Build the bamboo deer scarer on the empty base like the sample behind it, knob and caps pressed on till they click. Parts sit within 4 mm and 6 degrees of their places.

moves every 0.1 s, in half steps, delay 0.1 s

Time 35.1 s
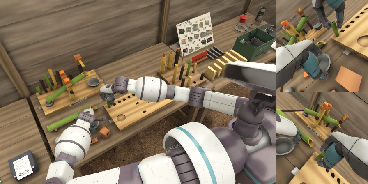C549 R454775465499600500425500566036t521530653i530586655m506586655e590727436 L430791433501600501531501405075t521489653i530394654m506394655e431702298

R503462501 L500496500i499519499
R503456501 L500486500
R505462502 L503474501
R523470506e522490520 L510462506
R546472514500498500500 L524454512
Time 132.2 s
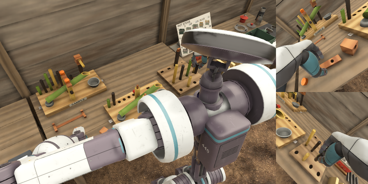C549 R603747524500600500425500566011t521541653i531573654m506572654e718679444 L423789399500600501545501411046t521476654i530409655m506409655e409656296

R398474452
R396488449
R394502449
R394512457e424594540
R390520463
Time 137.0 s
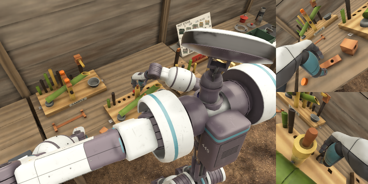C549 R504780499500600499425500566015t522539653i531575655m505574654e636746462 L423789399500600501545501411046t521476654i530409655m506409655e409656295

Rt500490500i499510500m500513500
Rt500494500m501509500
hold
hold
R500498500
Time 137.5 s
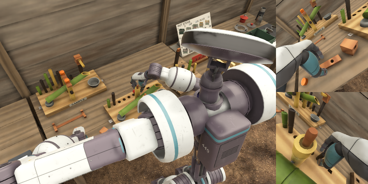C549 R504780499500600499425500566036t522530653i530586655m506586654e636746462 L423789399500600501545501411046t521476654i530409655m506409655e409656295

R500480500
R500462500
R500456500
R504464500
R519466506500496500500
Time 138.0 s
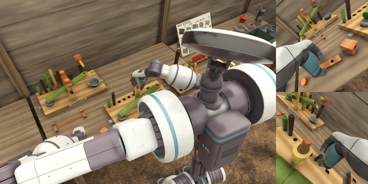C549 R504774499500600499425500566036t522530653i530586655m506586654e636745463 L423789399500600501545501411046t521476654i530409655m506409655e409656295

R541466514500492500500
R575474522500488500500e578464515
R598482523500484500500e604456509
R614484524500482500500
R618484519500482500500
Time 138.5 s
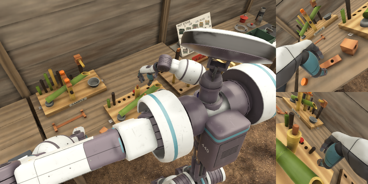C549 R520767503500600500419500558036t522530653i530586655m506586654e649738466 L423789399500600501545501411046t521476654i530409655m506409655e409656295

R619486512500482500500
R619488507497482499500
R620490505497484499500
R622492504497486499500
R623492501500486500500
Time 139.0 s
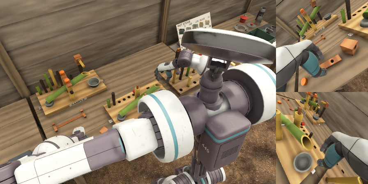C549 R550764505500600501411499545036t522530653i530586655m506586654e680724462 L423789399500600501545501411046t521476654i530409655m506409655e409656295

R621488502500486500500
R621490502498488501500
R618490506497490499500
R618492517497498499500
R612492532499504498500
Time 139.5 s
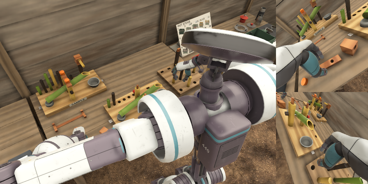C549 R580761506499600501407499536036t522530653i530586655m506586654e706700451 L423789399500600501545501411046t521476654i530409655m506409655e409656295

R592492546497510499500
R567494555498512501500
R540506547500512500500
R520520530
R506536511499504498500
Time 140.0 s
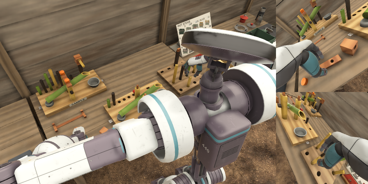C549 R598762517499600500410499544036t522530653i530586655m506586654e716684446 L423789399500600501545501411046t521476654i530409655m506409655e409656295

R502544504
R500546500
R500540500
R500526500
hold
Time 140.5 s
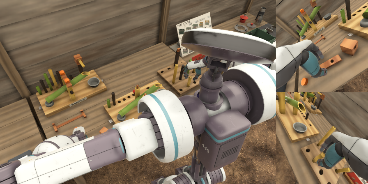C549 R599771518500600500410500545036t522530653i530586655m506586654e715689446 L423789399500600501545501411046t521476654i530409655m506409655e409656295

hold
R499500498
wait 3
Rt500504500i500497500m500497500
Rt500505500i500495500m500496500
Rt500505500m500496500
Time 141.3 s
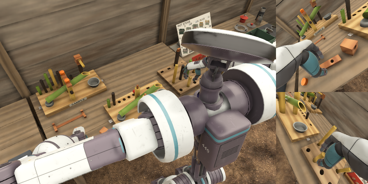C549 R599772517500600500410500545034t522531653i530585655m506585654e714689446 L423789399500600501545501411046t521476654i530409655m506409655e409656295

Rt500504500i500495500m500496500
Rt499503500i500495500m500496500
Rt499503500i500495500m500496500
Rt500504500i500495500m500496500
Rt500504500i500495500m500496500
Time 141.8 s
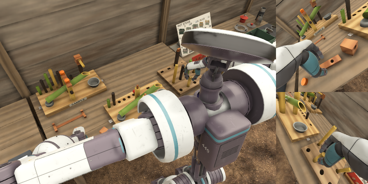C549 R599772517500600500410500545021t521537653i530577655m506579654e714689446 L423789399500600501545501411046t521476654i530409655m506409655e409656295

Rt500504500i500495500m500496500
Rt500499500i500500499m500495500
Ri500500499m500495500
Rt500502499i500498499m499500500
Rt501509498i500494499m500500499
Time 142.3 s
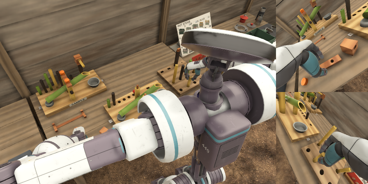C549 R599772517500600500410500545016t521537654i530575654m506572655e714689446 L423789399500600501545501411046t521476654i530409655m506409655e409656295

Rt501514497i500492498m500499499
R500490500i500492498
R500470500m500497499
R500456500t501510497i499491497
R500456500
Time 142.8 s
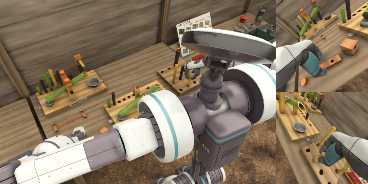C549 R599769517500600500410500545013t521541653i530574655m506574654e715688446 L423789399500600501545501411046t521476654i530409655m506409655e409656295

R495458494
R484456483
R463454468
R435458453
R411462447e467548527
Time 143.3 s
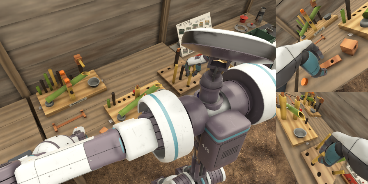C549 R595758514500600500411500545013t521540653i530573655m506573654e716684446 L423789399500600501545501411046t521476654i530409655m506409655e409656295

R397466455t502512497i500490497
R389472466t502514496m500497498
R384478473t502515496i500488496m500496498
R383480476t502513497i499490497m500497499
R382482478
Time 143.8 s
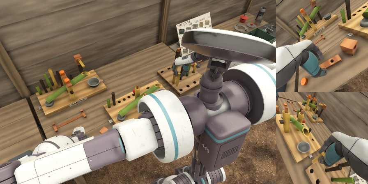C549 R570750504500600500410500545012t521541653i530573655m505573654e702702456 L423789399500600501545501411046t521476654i530409655m506409655e409656295

R382484478m501497499
R382486481t502513496i500489496
R382484483
R382484483
R383486480t502514496e381534540
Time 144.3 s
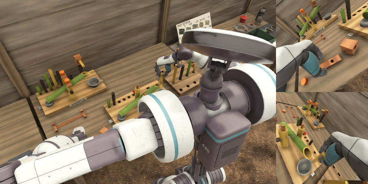C549 R540746499500600500410500544012t521540653i530573655m506573654e673720469 L423789399500600501545501411046t521476654i530409655m506409655e409656295

R383488480e381528536
R382490481t502515495i499489496e380524529
R382496481501500502500e379524523
R390510484
R405530487
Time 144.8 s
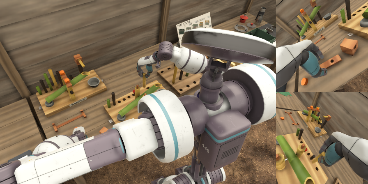C549 R507743494500600500410500544012t521541653i530573655m506573654e637729478 L423789399500600501545501411046t521476654i530409655m506409655e409656296

R433552492
R466576500
R491582505
R505568504
R505540504
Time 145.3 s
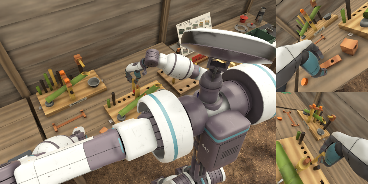C549 R495757493500600500410500544012t521541653i530573655m506573654e629734475 L423789399500600501545501411046t521476654i530409655m506409655e409656296

R503520501
hold
hold
hold
hold
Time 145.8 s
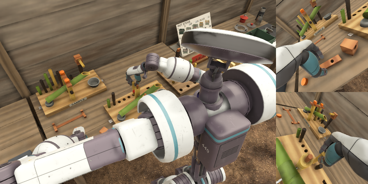C549 R496762493499600500410500544012t521541653i530573655m506573654e631736473 L423789399500600501545501411046t521476654i530409655m506409655e409656295

R498506501
R494510501
R493516499
R497514499
R499510498
hold
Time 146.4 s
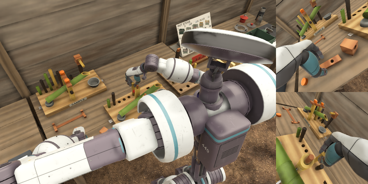C549 R495765493499600500410500544012t521541653i530573655m506573654e631737472 L423789399500600501545501411046t521476654i530409655m506409655e409656295

R500500500
hold
Rt502514496i499488495
R500506500
R500518500
R502526499
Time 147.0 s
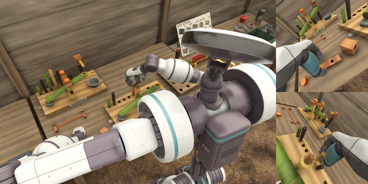C549 R495765493499600500410499544012t521541653i530573654m506573654e631737472 L423789399500600501545501411046t521476654i530409655m506409655e409656295

R500526500
R500518500
hold
R500502500
hold
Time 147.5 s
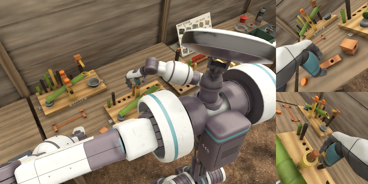C549 R495770493499600500410500544012t521541653i530573654m506573654e631739470 L423789399500600501545501411046t521476654i530409655m506409655e409656295

hold
Rt501507498i500494498m500498499
Rt499500500i500499500m500499500
Rt500499500i500501500m500501500
hold
Rt501500500i500501500m500502500
Rt500499500i500501500m500502500
Rt500495500i500506500m500506500
Rt500491500i500511500m500510500
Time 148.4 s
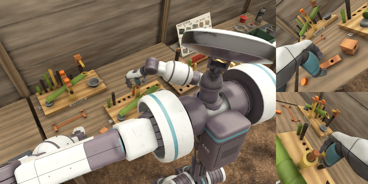C549 R495770493499600500410500544017t521538653i530575654m506575654e631739470 L423789399500600501545501411046t521476654i530409655m506409655e409656295

Rm500509500
Rt501496500
hold
Rm500501500
R500490500
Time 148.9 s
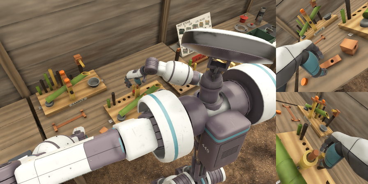C549 R495770493499600500410499544035t521530653i530586655m506585654e631739470 L423789399500600501545501411046t521476654i530409655m506409655e409656295

R500470500
R500456500e496480518
R500458500
R512464505
R533466515500504500500
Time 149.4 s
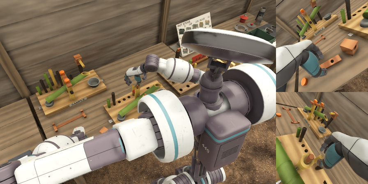C549 R495763493499600500410499544036t521530653i530586655m506586654e631736473 L423789399500600501545501411046t521476654i530409655m506409655e409656295

R561464529500506500500
R587468540500508500500
R602470548500510500500
R608470550500512500500
R608468550499512498500
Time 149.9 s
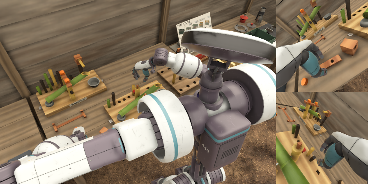C549 R511755501499600501413499549036t521530653i530586655m506586654e645731474 L423789399500600501545501411046t521476654i530409655m506409655e409656295

R605470549499510498500
R605470549499510498500
R608470550499512498500e594448489
R608470550499512498500
R608468550500510500500
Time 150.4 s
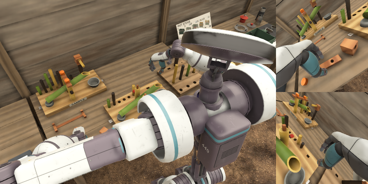C549 R538747513500600500418499558036t521530653i530586655m506586654e668721471 L423789399500600501545501411046t521476654i530409655m506409655e409656295

R606472551500510500500
R607472552500512500500
R606484555499510498500
R605502558499508498500
R599522554500506500500
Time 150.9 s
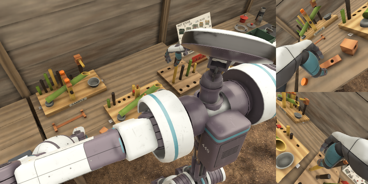C549 R565741526500600500424499565036t521530653i530586655m506586654e690708465 L423789399500600501545501411046t521476654i530409655m506409655e409656295

R590542547500502500500
R571550535
R544548520500498500500
R520546508
R505548502
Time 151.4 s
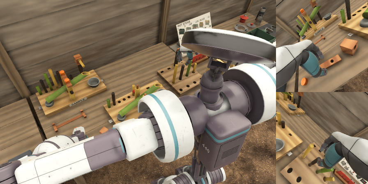C549 R585750536499600500425499566036t521530653i530586655m506586654e701701457 L423789399500600501545501411046t521476654i530409655m506409655e409656295

R500546500
R500546500
R500534500
R500518500
R500504500
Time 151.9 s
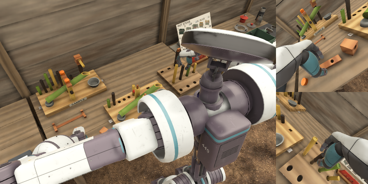C549 R586761536499600500425500566036t521530653i530586655m506586654e701704455 L423789399500600501545501411046t521476654i530409655m506409655e409656295

hold
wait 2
Rt500503500i500497500m500497500
Rt500505500i500495500m500496500
Rm500496500
Rt500504500i500495500m500496500
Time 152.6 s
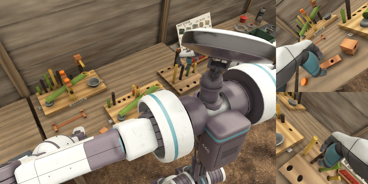C549 R586762536499600500425500566028t522534653i530582655m506582654e701704455 L423789399500600501545501411046t521476654i530409655m506409655e409656295

Rt500504500i500495500m500496500
Ri500495500m500496500
Rt500504500i500495500m500496500
Rt500504500i500495500m500496500
Rt500504500i500495500m500496500
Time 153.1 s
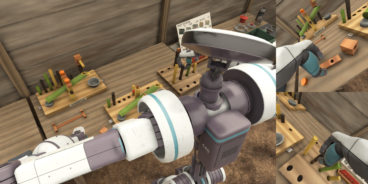C549 R586762536499600500425500566017t522538653i530576655m506577654e701704455 L423789399500600501545501411046t521476654i530409655m506409655e409656295

Rt500501500i500494500m500495500
Rt500503499i500498499m500500499
Rt500509497i500496498m500499499
Rt501516496i499493497m500498499
Rt501515496i499491497m500496499
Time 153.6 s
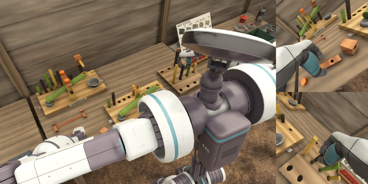C549 R586762536500600500425500566013t521541653i530572654m506575654e701704455 L423789399500600501545501411046t521476654i530409655m506409655e409656295

R500488500m500494498
R500470500i500490497
R500456500t502513496
R498456501
R488458504
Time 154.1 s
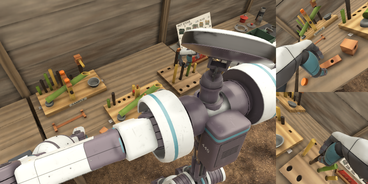C549 R586756536500600500425499566011t521542653i530571654m505575654e702702456 L423789399500600501545501411046t521476654i530409655m506409655e409656295

R474460511
R448466516
R415472520
R393480511e412544556
R382484494
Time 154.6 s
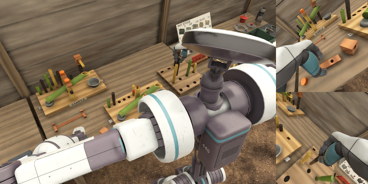C549 R573747540499600500425500566011t521542653i531571654m505575654e693706462 L423789399500600501545501411046t521476654i530409655m506409655e409656295

R383490476
R386496460
R391500451
R392504449
R392506446
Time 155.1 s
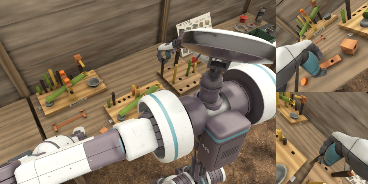C549 R545745532500600500425500566011t521542653i531571654m505575654e671717473 L423789399500600501545501411046t521476654i530409655m506409655e409656295

R392506446
R394504445e412528517
R394504445e409524516
R394506445
R392506446
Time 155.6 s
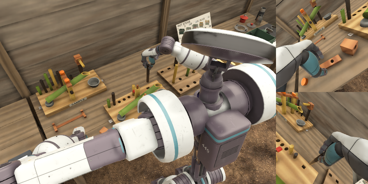C549 R515747517500600500425500566011t521542653i531571654m505575654e643726478 L423789399500600501545501411046t521476654i530409655m506409655e409656295

R393506443
R395506442
R400506435
R412506427e417516492
R437506423
